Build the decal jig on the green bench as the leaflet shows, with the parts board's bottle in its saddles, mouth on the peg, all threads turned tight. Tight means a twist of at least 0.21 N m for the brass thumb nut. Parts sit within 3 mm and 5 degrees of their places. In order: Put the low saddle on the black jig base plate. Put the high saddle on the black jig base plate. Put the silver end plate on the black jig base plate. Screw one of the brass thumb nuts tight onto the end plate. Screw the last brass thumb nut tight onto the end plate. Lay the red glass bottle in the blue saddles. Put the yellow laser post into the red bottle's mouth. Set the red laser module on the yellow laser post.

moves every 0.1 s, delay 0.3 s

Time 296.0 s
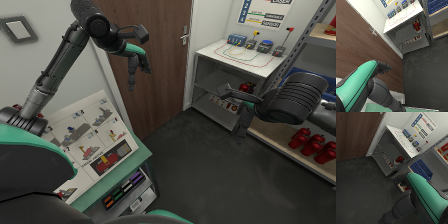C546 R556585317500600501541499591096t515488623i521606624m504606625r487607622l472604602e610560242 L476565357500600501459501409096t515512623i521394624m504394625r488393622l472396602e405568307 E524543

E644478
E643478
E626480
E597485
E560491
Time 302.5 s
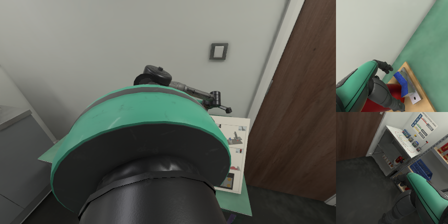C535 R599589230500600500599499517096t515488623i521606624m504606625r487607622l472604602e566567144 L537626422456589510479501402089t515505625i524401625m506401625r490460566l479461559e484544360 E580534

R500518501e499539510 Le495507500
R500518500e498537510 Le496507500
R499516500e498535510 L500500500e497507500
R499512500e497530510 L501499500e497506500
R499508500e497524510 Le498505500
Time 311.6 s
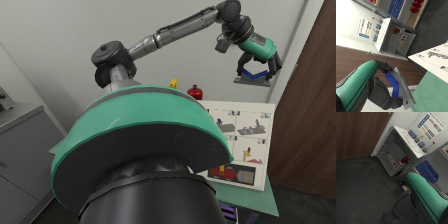C536 R594587229500600501599500517096t515488623i521606624m504606625r487607622l472604602e557582154 L567547366523590538414500552066t516494625i524413625m506413625r490458556l478458551e453525352 E580534

B452525546
B453524544
B456523541
B461521536
B468518530
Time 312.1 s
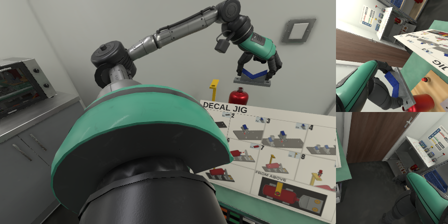C536 R594587229500600500599499517096t515488623i521606624m504606625r487607622l472604602e557582153 L567547366523590538414500552066t516494625i524413625m506413625r490458556l478458551e453525352 E580534

B476514523
B484509515
B492504507
B496504504
B496508508
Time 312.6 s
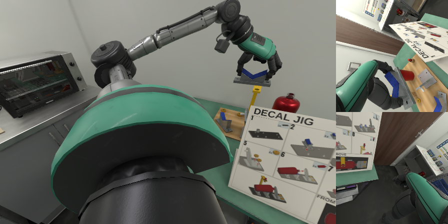C536 R595587229501600500599499517096t515488623i521606624m504606625r487607622l472604602e559582152 L567547366523590538414500552066t516494625i524413625m506413625r490458556l478458551e457525351 E580534

B492515514
B488521520
B484527525
B481532530
B479536534
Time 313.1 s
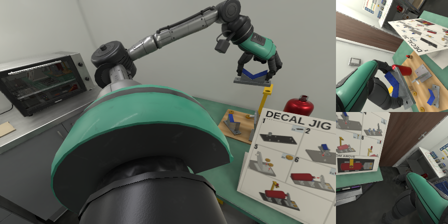C535 R594588230500600501599500517096t515488623i521606624m504606625r487607622l472604602e557582154 L567547366523590538414499552066t516494625i524413625m506413625r490458556l478458551e454525354 E580534

B477539538
B476541540
B475542541
B475542540
B476540539
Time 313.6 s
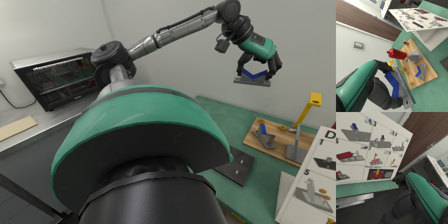C536 R594588229500600501599500517096t515488623i521606624m504606625r487607622l472604602e558582155 L567547366523590538414500552066t516494625i524413625m506413625r490458556l478458551e453525354 E580534

B478538536
B480534533
B482531529
B485525524
B489519518
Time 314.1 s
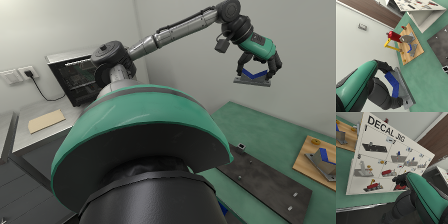C536 R594587229501600500599499517096t515488623i521606624m504606625r487607622l472604602e558582154 L567547366523590538414500552066t516494625i524413625m506413625r490458556l478458551e455525353 E580534

B493512512
B497506506
hold
hold
hold
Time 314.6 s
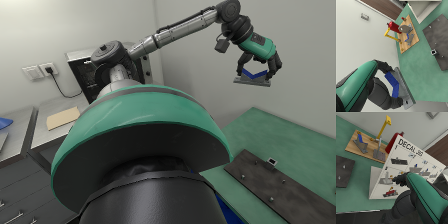C536 R594587229501600500599499517096t515488623i521606624m504606625r487607622l472604602e559582151 L567547366523590538414500552066t516494625i524413625m506413625r490458556l478458551e458525351 E580534

hold
hold
hold
hold
E499500
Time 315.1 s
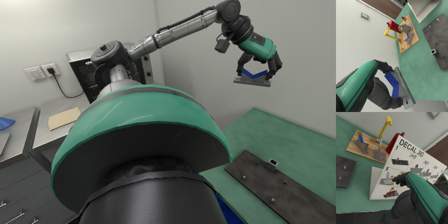C536 R594587229501600500599499517096t515488623i521606624m504606625r487607622l472604602e559582152 L567547366523590538414500552066t516494625i524413625m506413625r490458556l478458551e457525352 E580534

E485500
E458500
E422500
E390500
E369500
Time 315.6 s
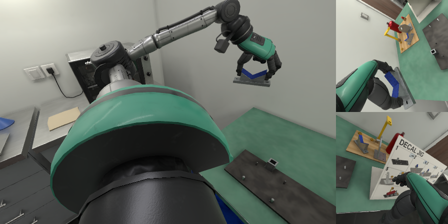C536 R594587232500600501598499519096t515488623i521606624m504606625r487607622l472604602e560582153 L564547367522590539413500550066t516494625i524413625m506413625r490458556l478458551e454525351 E579534

E364500
E375500
E402500
E439500
hold
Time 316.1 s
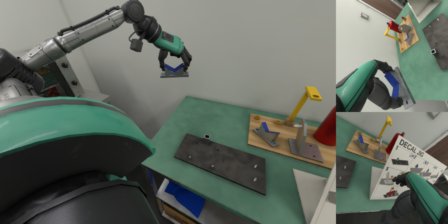C539 R579587285500600501572499570096t515488623i521606624m504606625r487607622l472604602e593581201 L479546382497590544400500494066t516494625i524413625m506413625r490458556l478458551e396524308 E546534

hold
hold
hold
hold
hold
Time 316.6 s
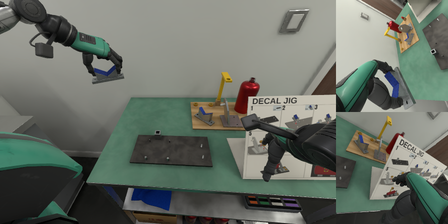C540 R561586305500600501550499587096t515488623i521606624m504606625r487607622l472604602e598581228 L439546371485590542406500467066t516494625i524413625m506413625r490458556l478458551e379524278 E530534

L500499499500503500500
L501499498500506500500
L501499498500511500500
L502499497500515500500
L501499497500517500500
L502499497500518500500
L502500497500518500500
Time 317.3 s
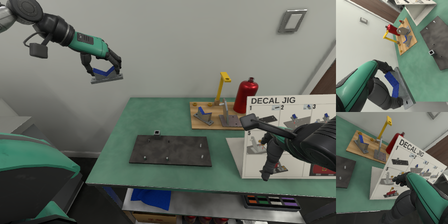C540 R561586305500600501550499587096t515488623i521606624m504606625r487607622l472604602e598581228 L439546371490590543403500478066t516494625i524413625m506413625r490458556l478458551e379525279 E530534

L503500496500518500500
L503501495500518500500
L505503494500518500500
L506505494499518500500
L506506493499518500500
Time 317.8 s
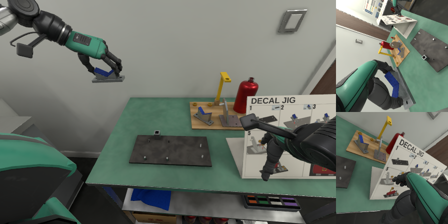C540 R561586305500600501550499587096t515488623i521606624m504606625r487607622l472604602e598581228 L441546369504589545400500509066t516494625i524413625m506413625r490458556l478458551e380528283 E530534

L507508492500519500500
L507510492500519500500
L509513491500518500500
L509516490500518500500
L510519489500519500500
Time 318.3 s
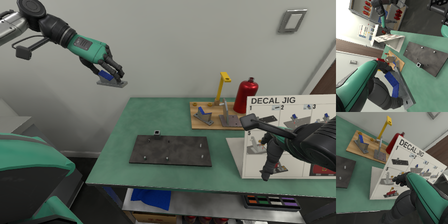C540 R561586305500600501550499587096t515488623i521606624m504606625r487607622l472604602e598581228 L444550365518589541409500541066t516494625i524413625m506413625r490458556l478458551e382530288 E530534

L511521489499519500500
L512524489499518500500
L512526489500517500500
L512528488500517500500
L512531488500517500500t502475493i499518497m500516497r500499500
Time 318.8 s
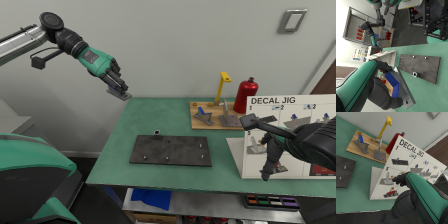C540 R561586305500600501550499587096t515488623i521606624m504606625r487607622l472604602e598581228 L450559360530590533427500568066t516494625i524413625m506413625r490458556l478458551e384532293 E530534

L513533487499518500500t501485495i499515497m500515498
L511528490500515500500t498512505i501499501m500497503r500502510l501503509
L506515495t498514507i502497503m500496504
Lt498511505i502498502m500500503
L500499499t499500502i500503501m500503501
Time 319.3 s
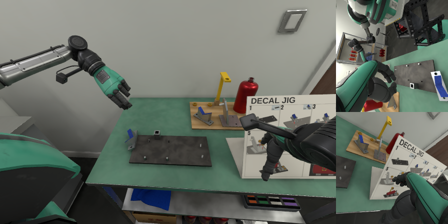C540 R561586305500600501550499587096t515488623i521606624m504606625r487607622l472604602e598581228 L456575354539590522451500587000t517453617i522441623m506441621r490457556l478458551e386535297 E530534

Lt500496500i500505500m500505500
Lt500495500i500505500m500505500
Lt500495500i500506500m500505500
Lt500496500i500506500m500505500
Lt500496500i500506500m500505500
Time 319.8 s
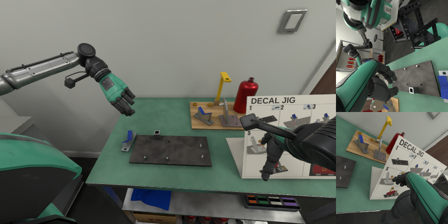C540 R561586305500600501550499587096t515488623i521606624m504606625r487607622l472604602e598581228 L457577353540589521454500589011t515465624i524440626m506439625r490460566l479461559e387535298 E530534

L498500500500501500500t500507500i500494500m500495500
L495501501500503501500t500514500i500486500m500488500
L491504503500506502500t500518500i500483500m500483500
L488510505501510504500t500519500i500482500m500482500
L485518505501513505500t500518500i500482500m500483500
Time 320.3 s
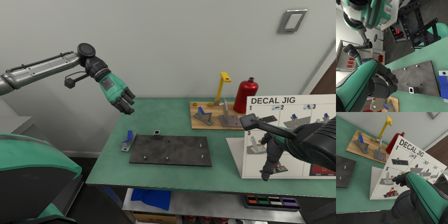C540 R561586305500600501550499587096t515488623i521606624m504606625r487607622l472604602e598581228 L457577353540589520455500589007t515464624i524443626m506442625r490460566l479461559e387535298 E530534

L485526505501515506500t500518500i500482500m500483500
L486531505502516506500t500518500i500483500m500483500
L489533504502517506500t500516500i500485500m500484500
L490534503503517506500i500490499
L492534503503517506500
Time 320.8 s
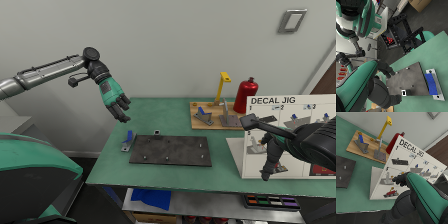C540 R561586305500600501550499587096t515488623i521606624m504606625r487607622l472604602e598581228 L450586355537592514475496597065t515493625i524413626m506413626r490460566l479461559e390539303 E530534

L493534502503516506500
L495532502504515506500
L496528501504514505500
L497520501503510504500
L498513500501506502500
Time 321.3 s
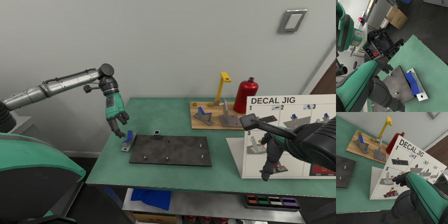C540 R561586305500600501550499587096t515488623i521606624m504606625r487607622l472604602e598581228 L445603357531595508505490599091t515506625i524400625m506400626r490460566l479461559e395544308 E530534

L499505500501503501500
L500501500
hold
hold
L500505500t500496500i500506500m500504500
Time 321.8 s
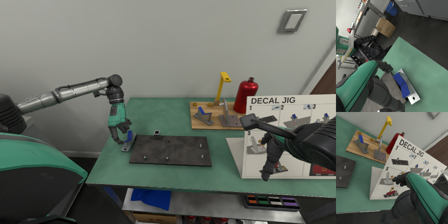C540 R561586305500600501550499587096t515488623i521606624m504606625r487607622l472604602e598581228 L444611357527596508519487597091t515506625i524400625m506400626r490460566l479461559e396546309 E530534

L499512500499500499500
L499518500i500505500m500504500
L500519500t500497500i500505500m500504500
L500516499t500497500i500505500m500505500
L500511499t500497500i500505500m500505500
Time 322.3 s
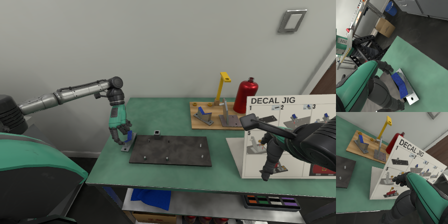C540 R561586305500600501550499587096t515488623i521606624m504606625r487607622l472604602e598581228 L444615357528596507518488597082t515502625i524406625m506404626r490460566l479461559e397548310 E530534

L500506500t500497500i500501500m500505500
L500504500t500497500m500505500
Lt500497500m500505500
L500501500t500500499m500499500
Lt500490500i499507500m500505499r500500499l500500499
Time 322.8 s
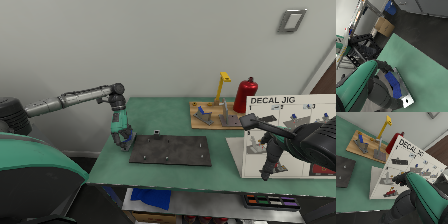C540 R561586305500600501550499587096t515488623i521606624m504606625r487607622l472604602e598581228 L444621357528596507518487597072t515497625i524410625m506411626r490460566l479461559e398549310 E530534

Lt501477499i499513500m500511498r500500497l501500498
Lt502468497i499517499m500517497l501500497
Lr500500497
L500496500t502467496i499519499m500518497r500500497l501500497
L500492500i499518499
L500488500r500500497l500499498
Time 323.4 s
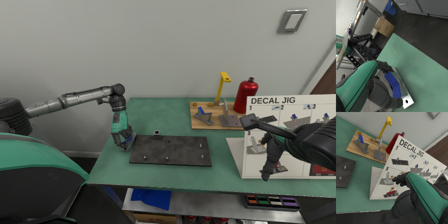C540 R561586305500600501550499587096t515488623i521606624m504606625r487607622l472604602e598581228 L444621357528596507518488597067t515494625i524412625m506413625r490460563l479461557e398549310 E530534

L500487500m499517497l500500498
L500490500r500499497l500499498
hold
hold
Lr500499498l500499499
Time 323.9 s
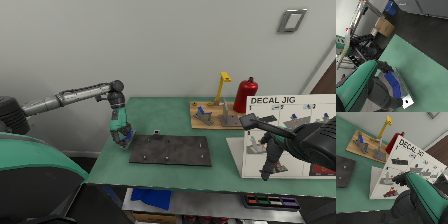C540 R561586305500600501550499587096t515488623i521606624m504606625r487607622l472604602e598581228 L444617357528596507519487597067t515495625i524413625m506414625r490460559l479461553e397548310 E530534

L501499499
L506496496500498500500
L514492491500497501500
L526487484500496501500r500498499l500499499
L537484478500495501500
L543487474500495501500
L542492475500496500500e505500505
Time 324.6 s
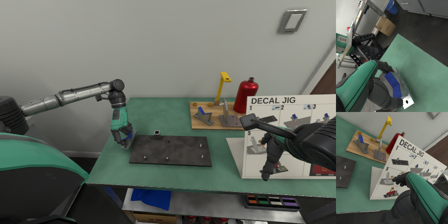C540 R561586305500600501550499587096t515488623i521606624m504606625r487607622l472604602e598581228 L448615355527596508516488598067t515495625i524413625m506414625r490458556l478459551e397547309 E530534

L532497481500497500500
L521500487
L510501493
hold
L500499500
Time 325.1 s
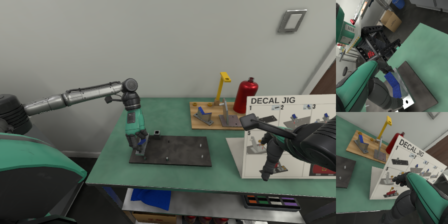C540 R561586305500600501550499587096t515488623i521606624m504606625r487607622l472604602e598581228 L466611344525596510509487599067t515495625i524413625m506414625r490457556l478458551e398548311 E530534

hold
L500500500
L500502500
L500505500
L501508500
L501509500
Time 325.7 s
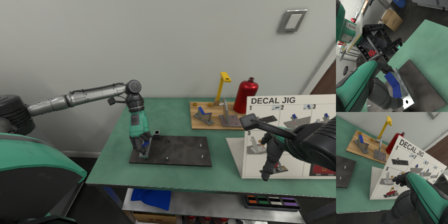C540 R561586305500600501550499587096t515488623i521606624m504606625r487607622l472604602e598581228 L468611343525596510509488599067t515495625i524413625m506414625r490457556l478458551e399548311 E530534

L500508500
L500506500
L500503500500500500500
hold
hold
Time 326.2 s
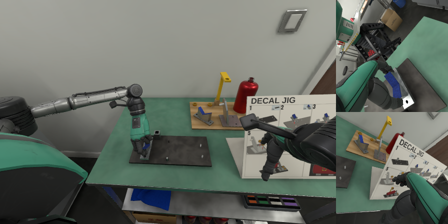C540 R561586305500600501550499587096t515488623i521606624m504606625r487607622l472604602e598581228 L468616343525596510509488599067t515495625i524413625m506414625r490457556l478458551e400550312 E530534

L500502500
L500504500
L500506500
L500506500
hold
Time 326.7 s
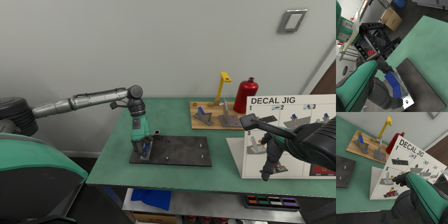C540 R561586305500600501550499587096t515488623i521606624m504606625r487607622l472604602e598581228 L468617343525596509509488599067t515495625i524413625m506414625r490457556l478458551e400550312 E530534

L500502500
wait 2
Lt500483499i499509500m500509499
Lt500501500i500501500m500501500
L500501500i500499500m500499500
L500500501t500501500i500498500m500498500
L500499501t500501500i500498500m500498500
L500497500t500502500i500498500m500498500
L500493499t500508500i500491500m500490500r500502504l500501503
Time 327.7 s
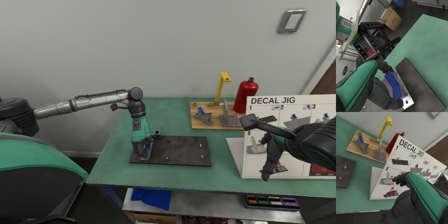C540 R561586305500600501550499587096t515488623i521606624m504606625r487607622l472604602e598581228 L468618343525596509509488599071t516497624i524411625m506412625r490457556l478458551e400551312 E530534

L500486500t500508500i500490500m500489500
L503476502500498499500i500493500m500492500r500502507l501502506
L509469505500496499500m500498500r500500504l500501503
L518467511500492498500r500500503l500500502
L527470517501488496500i500501500r500500502l500500502
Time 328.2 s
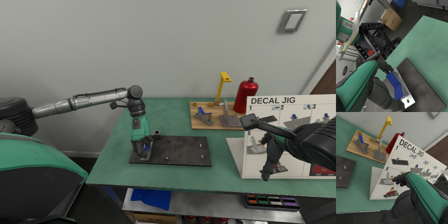C540 R561586305500600501550499587096t515488623i521606624m504606625r487607622l472604602e598581228 L468614343525596510509488599090t515505624i524400625m506401625r490458559l478459553e399549312 E530534

L534477522501486496500
L539484524501487496500r500500502e523505517
L542490526501487496500l501500501e527505518
L543494527502488496500r500501501
L543498527502488496500r500501501l500500501
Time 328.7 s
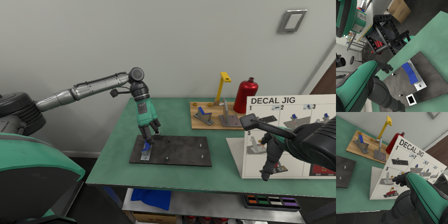C540 R561586305500600501550499587096t515488623i521606624m504606625r487607622l472604602e598581229 L480600351528595515490487599091t515506624i524401625m506400625r490459564l478460558e407550317 E530534

L543500526502489497500l500501501
L543503527503489497500
L543504527503489497500
L543506527503489497500
L544507527503489497500e538501508
